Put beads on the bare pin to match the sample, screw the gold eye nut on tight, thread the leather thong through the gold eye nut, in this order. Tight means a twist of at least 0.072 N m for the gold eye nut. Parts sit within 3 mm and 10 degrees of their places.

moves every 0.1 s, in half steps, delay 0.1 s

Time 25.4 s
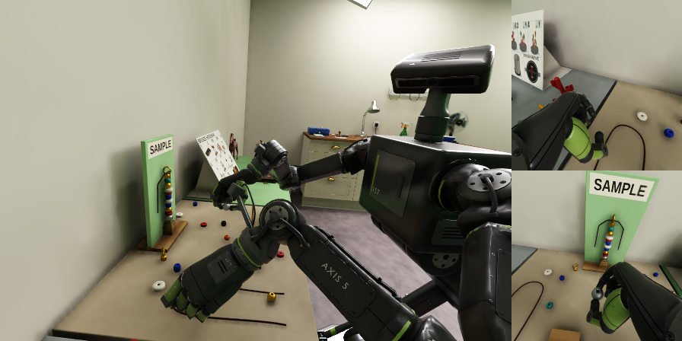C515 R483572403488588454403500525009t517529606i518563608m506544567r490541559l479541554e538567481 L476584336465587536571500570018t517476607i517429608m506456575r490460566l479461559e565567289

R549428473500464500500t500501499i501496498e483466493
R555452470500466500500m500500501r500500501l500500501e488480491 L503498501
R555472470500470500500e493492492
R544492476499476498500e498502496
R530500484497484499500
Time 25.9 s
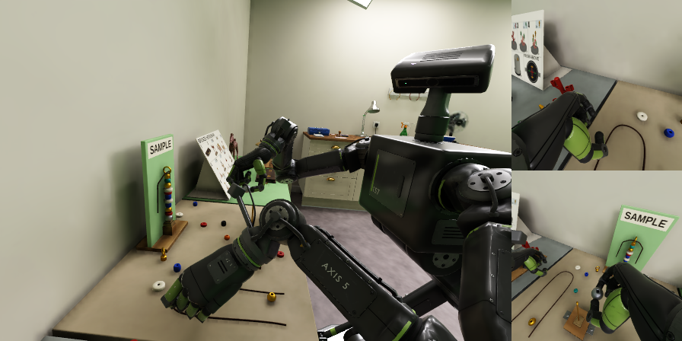C515 R497556395503588452400500493009t518529606i518563608m506545566r490542558l478541553e535560479 L476583336465587536571500570018t517476607i517429608m506456575r490460566l479461559e565567289

R517502493
R508500498500498500500
hold
R501498502
hold
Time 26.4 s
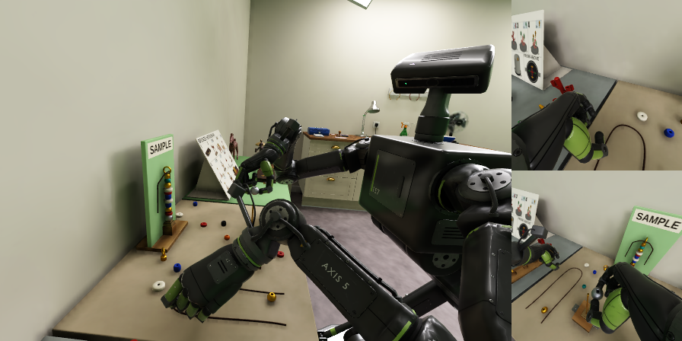C515 R501557393507588452401500486009t518529606i518563608m506545566r490542559l478541553e535561479 L476583336465587536571500570018t517476607i517429608m506456575r490460566l479461559e565567289

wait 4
R502500495
R501500486
R500504479
R500506479
R500510484
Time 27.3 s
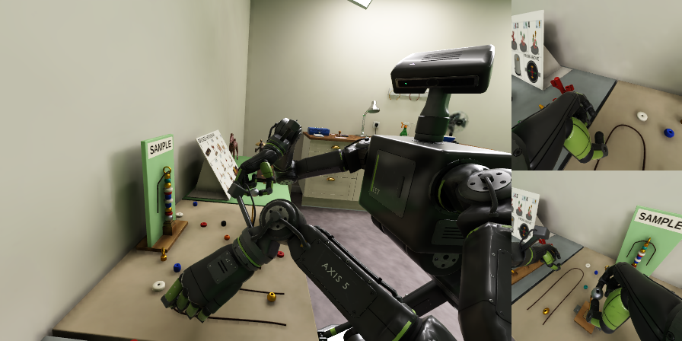C515 R501557390507588452401500486009t518529606i518563608m506545566r490542559l478541553e534561477 L476583336465587536571500570018t517476607i517429608m506456575r490460566l479461559e565567289

R501514493
R502518499
R502522504
R502526504
R501528502
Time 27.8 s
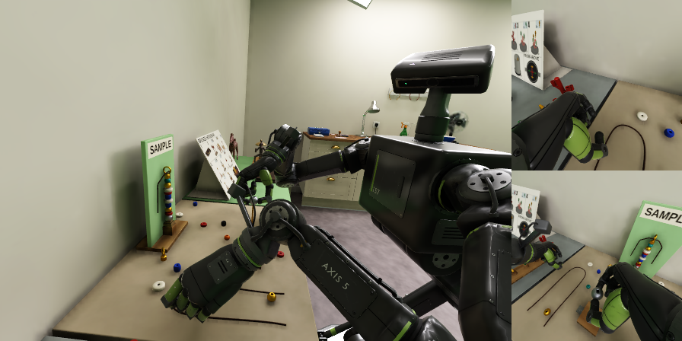C515 R501562388507588452401500486009t518529606i518563608m506545566r490542559l478541553e535564476 L476583336465587536571500570018t517476607i517429608m506456575r490460566l479461559e565567289

R501522502
R501516502
R503506501
R503500501
hold
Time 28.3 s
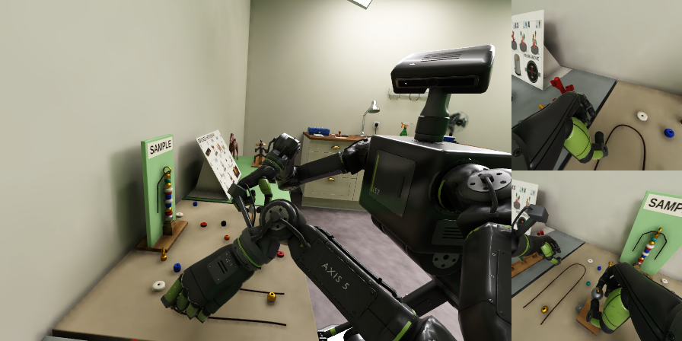C515 R501568388507588452401500486009t518529606i518563608m506545566r490542559l478541553e537567477 L476583336465587536571500570018t517476607i517429608m506456575r490460566l479461559e565567288

hold
R501508502
R501522502
R501546502
R501564502
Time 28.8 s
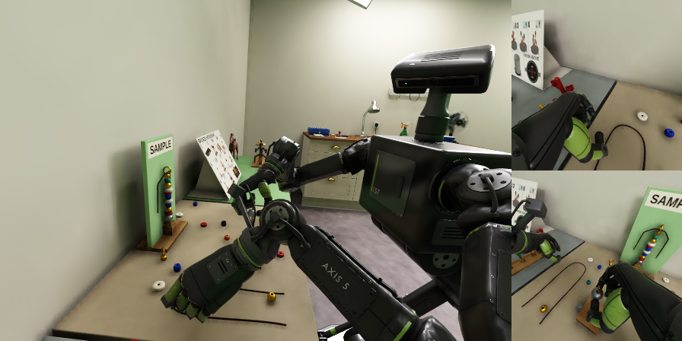C515 R501571388507588452401500486009t518529606i518563608m506545566r490542559l478541553e538568477 L476583336465587536571500570018t517476607i517429608m506456575r490460566l479461559e565567288

R501576502
R501580502
R501576502500502500500
R501562502t500501500i500497499e525524512
R501542502t500501500i500499500
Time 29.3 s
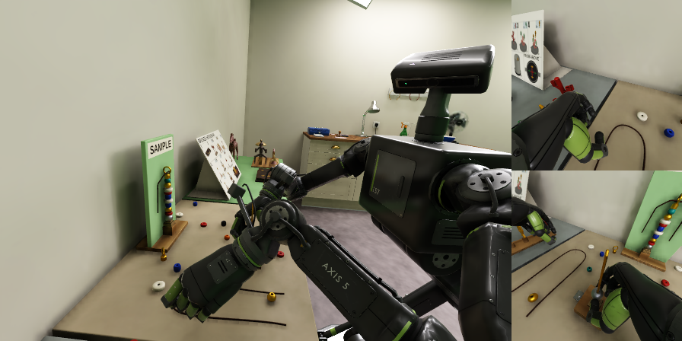C515 R501592388507588453401500487009t518529606i518563608m506545566r490542559l478541553e545579480 L476583336465587536571500570018t517476607i517429608m506456575r490460566l479461559e565567289

R501524502t500499500i500501500
R501510502t500497500i500503500
Rt499494500i500505500
Rt499492499i499510499m500499504r500499503l500500502
Rt499495500i499507500m500499505r500499505
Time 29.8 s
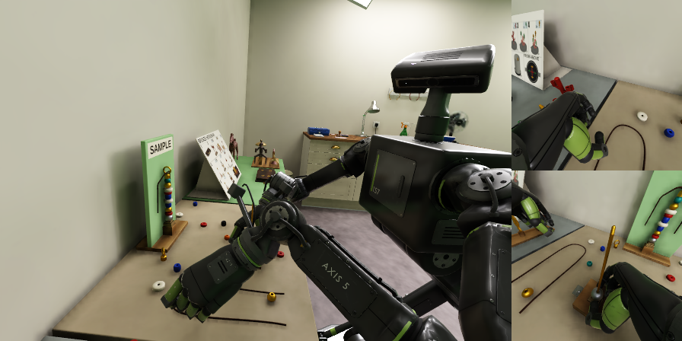C515 R501597388506588453401500487016t517524607i518567608m506545566r490542559l478541553e548581481 L476583336465587536571500570018t517476607i517429608m506456575r490460566l479461559e565567289

Rm500500506l501498503
Rm500500504r500499504l501498503
R503496505m500500503r500500502l501499503
R500492513r500500502
R497488529l500500502
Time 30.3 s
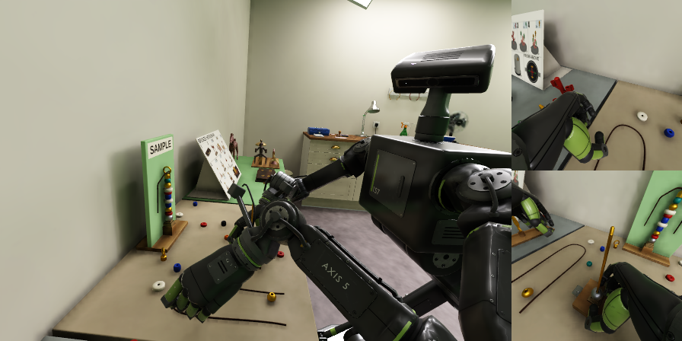C515 R501596388506588453401500487022t517521607i517573608m506544574r490540565l479539558e548581482 L476583336465587536571500570018t517476607i517429608m506456575r490460566l479461559e565567289

R491484546500502500500
R482484555504508500500
R471486556510516501500
R462490552514522501500
R454492550518526499500
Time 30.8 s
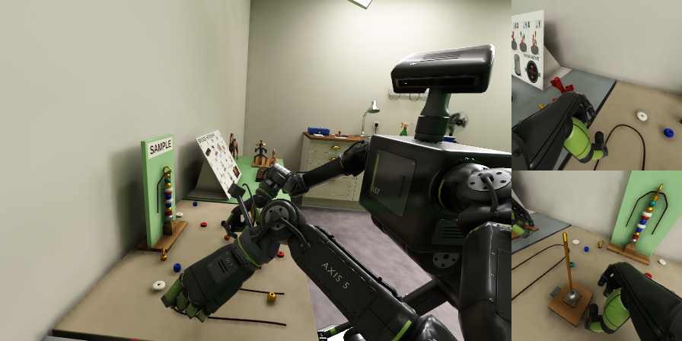C515 R495593401502590456400500495022t517521607i517573608m506544574r490540566l478539560e549578488 L476583336465587536571500570018t517476607i517429608m506456575r490460566l479461559e565567289

R452494546520528498500
R451496547520530498500
R451498547520530498500
R451496547519528497500
R449496548518528495500e472470481
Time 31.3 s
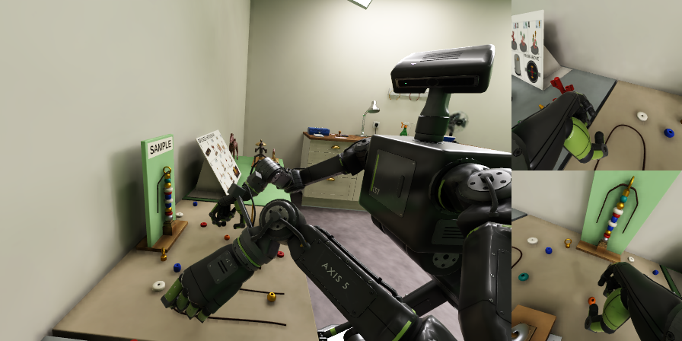C515 R482593414494596473402500521022t517521607i517573608m506544574r490540566l478539560e544573486 L476583336465587536571500570018t517476607i517429608m506456575r490460566l479461559e565567289

R449496548519530494500
R450496546519530494500
R450498546517530493500
R451504545516528491500
R456510540516526491500
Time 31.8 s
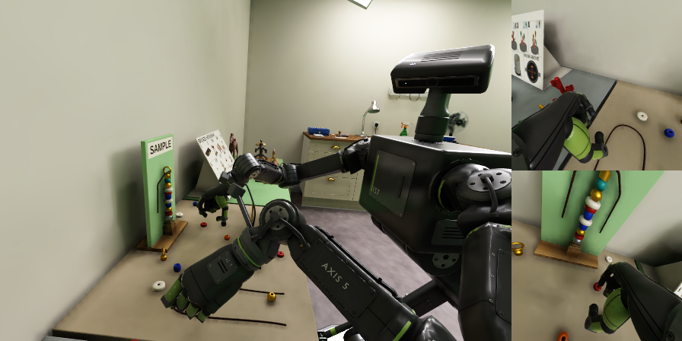C515 R467593427496600491412500547022t517521607i517573608m506544574r490540566l478539560e537566479 L476583336465587536571500570018t517476607i517429608m506456575r490460566l479461559e565567289

R466514530512522493500
R481514519509516495500
R491508512
R497504506503502501500
R501500502
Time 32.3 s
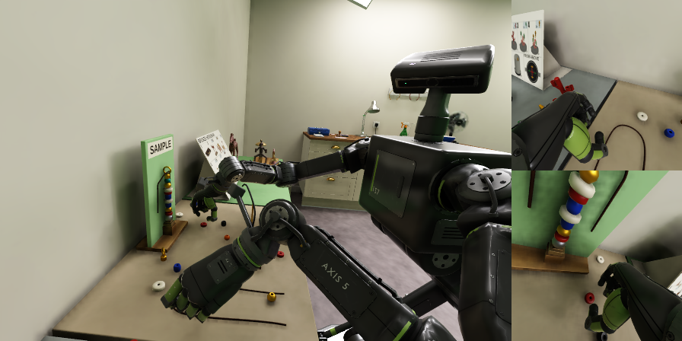C515 R461596433500600500419500559022t517521607i517573608m506544574r490540566l478539560e533562473 L476583336465587536571500570018t517476607i517429608m506456575r490460566l479461559e565567288

hold
R503498501
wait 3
R503504501
R503512501t500505500i500494500
R504524503
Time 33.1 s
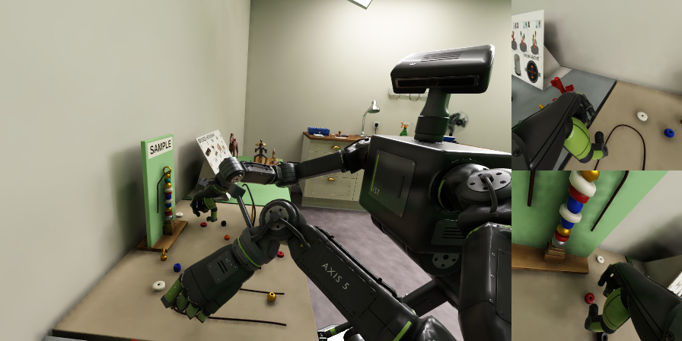C515 R461597433500600500419500559022t517521607i517573608m506544574r490540566l478539560e534563472 L476583336465587536571500570018t517476607i517429608m506456575r490460566l479461559e565567288

R504532503i501494500
R503528505t501502500i501494500
R502518504i501494500
Rt501502500i501494500
Rt500503500i500495500
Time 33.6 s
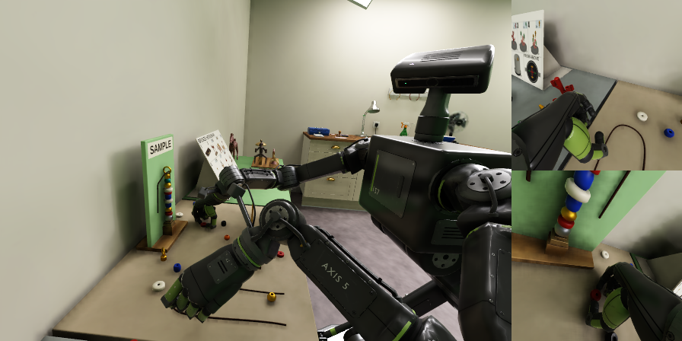C515 R461603433500600500419499559012t517526607i518564608m506544574r490540566l478539560e535566473 L476583336465587536571500570018t517476607i517429608m506456575r490460566l479461559e565567288

R504502500499500498500i500497500
Rt500502499i500498499
Rt500503498i501496498m500500497r500500498l501501498
Rt500505497i501494497r500500497
R503500501m500500497l501501497
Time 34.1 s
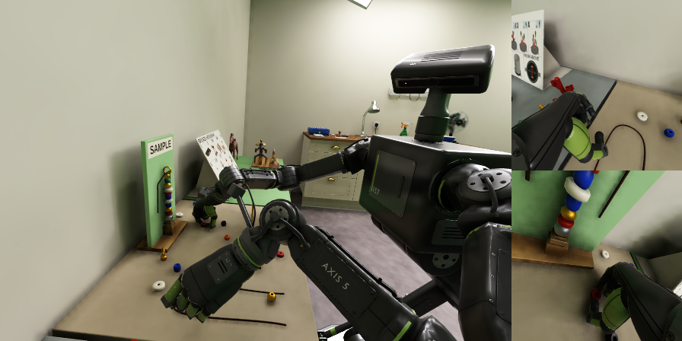C515 R461604433500600500419500559009t518529606i518561607m506544572r490541565l479539559e535566473 L476583336465587536571500570018t517476607i517429608m506456575r490460566l479461559e565567288

R504492500t500505498i501493498m500500497r500500497
R508478498500498500500m500500497r500500497l500500498
R514456488500490500500t500503499i501493498m500500497l500500498e493480508
R525440475500482500500t500501499i501495498m500500497r500500497l500500498
R538432461500474500500t500500499m500500497l500501498
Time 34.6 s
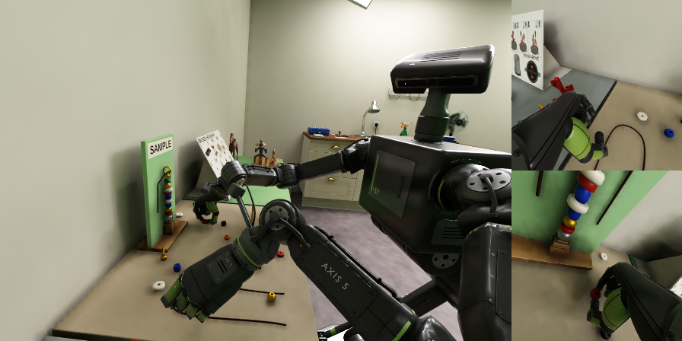C515 R463598431500600500416500555007t518530607i518562609m506544568r490540561l479540555e534564474 L476583336465587536571500570018t517476607i517429608m506456575r490460566l479461559e565567288

R548430451500466500500r500501498
R551430447500462500500m500501500
R553430446500462500500t500502499
R553430446500462500500i501494497r500501499
R553430446500462500500i501495498m500500499
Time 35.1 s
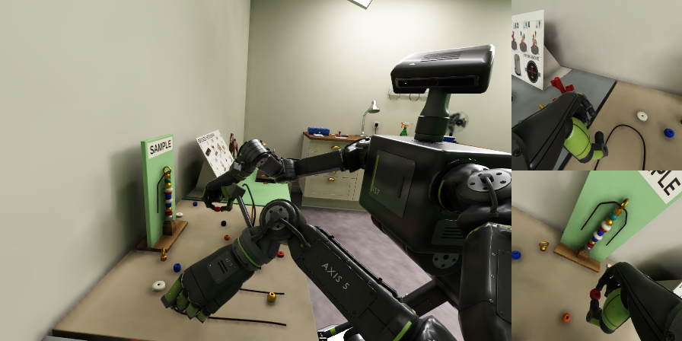C515 R476580418500600500403500526009t518529607i518561608m506545566r490541559l478541553e533559475 L476583336465587536571500570018t517476607i517429608m506456575r490460566l479461559e565567288

R551430447500462500500t499501499e486466487
R553432446499462498500m500499500e484452491
R553436446501462497500r500500501e483434498
R555444445502462499500t500502498m500500501e486426503
R553462446500466500500t500503498e490438499
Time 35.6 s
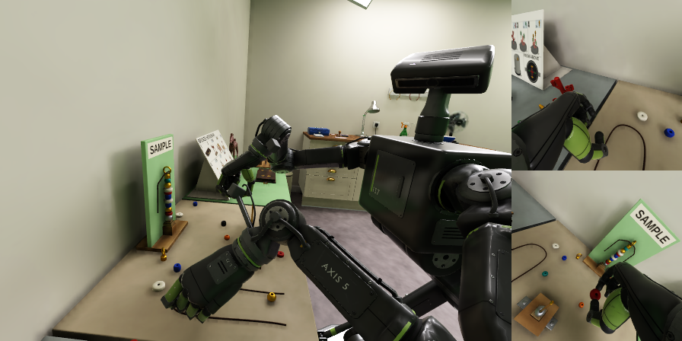C515 R489562403500600501400500491008t517529607i518561608m506544566r490542559l478541553e529548472 L476584336465587536571500570018t517476607i517429608m506456575r490460566l479461559e565567288

R550482450499470498500i501494497m500501499r500500499l500500499e493470488
R540494460499476498500i501495497r500501498
R527500474498484501500t500501499i501495498
R514502488r499500500
Rm500499501r500499501l501500501
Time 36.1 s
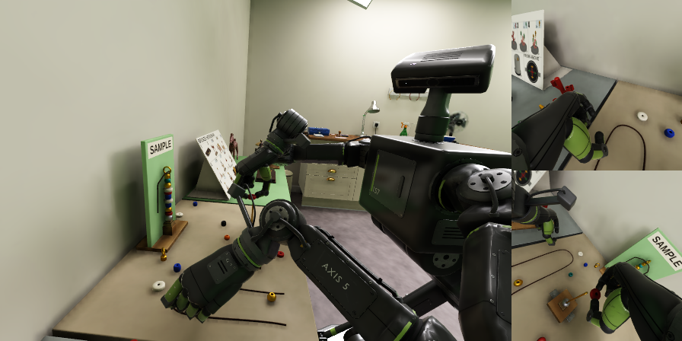C515 R499559392500600500405500469008t518529607i518561608m506545565r490543557l478541552e527540470 L476583336465587536571500570018t517476607i517429608m506456575r490460566l479461559e565567289

R501498502499500498500
Ri500496498r500500501
hold
hold
hold
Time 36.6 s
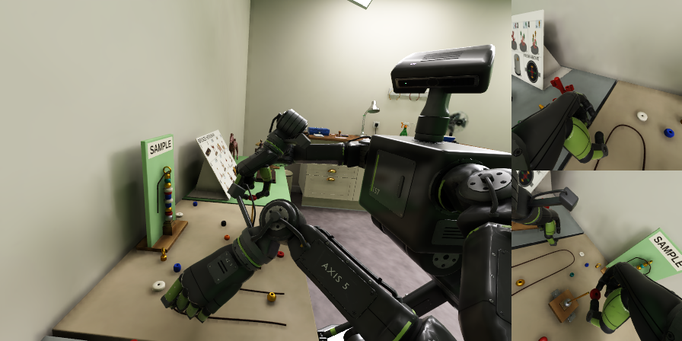C515 R499559392500600500405500469008t518529607i518561608m506544566r490542559l479541553e527541470 L476583336465587536571500570018t517476607i517429608m506456575r490460566l479461559e565567289

hold
hold
R502498504
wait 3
R504498498
R505498493
R506502490
R504508491
R503518494
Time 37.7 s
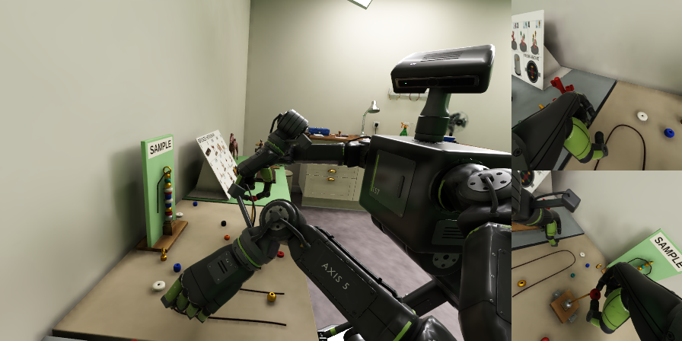C515 R500559390500600500405500469008t518529607i518561608m506544566r490542559l479541553e527541468 L476583336465587536571500570018t517476607i517429608m506456575r490460566l479461559e565567288

R502522499
R502520504
R502514504
hold
R503502501
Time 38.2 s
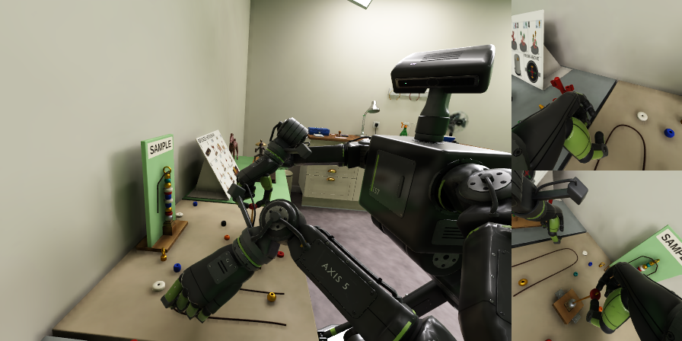C515 R500564390500600500405500469008t518529607i518561608m506544566r490542559l479541553e527544468 L476583336465587536571500570018t517476607i517429608m506456575r490460566l479461559e565567289

hold
R501498502
hold
R502500504496500500500
R502504504489500497500
R502512504478500494500
